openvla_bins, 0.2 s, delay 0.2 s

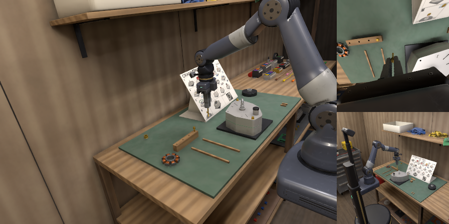R 186 -35 1036, 13 91 40, 55 -40 73, 9. Base. Camera 581, -13 -91 -40

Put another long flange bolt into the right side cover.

138 124 131 121 76 105 1 128 128 128
